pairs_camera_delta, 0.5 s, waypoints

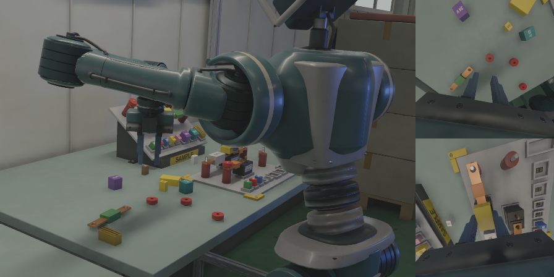R 70 22 1604, -7 97 25, 84 19 -51, 33. L -145 51 1241, -7 97 24, 100 5 7, 28. Base. Camera 480, 7 -97 -24

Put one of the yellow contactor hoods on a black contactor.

R: position x=-1 y=+13 z=+3 grip=-32 | L: position x=+0 y=+0 z=+0 | base forward=+0 left=+0 turn_left=+0.0
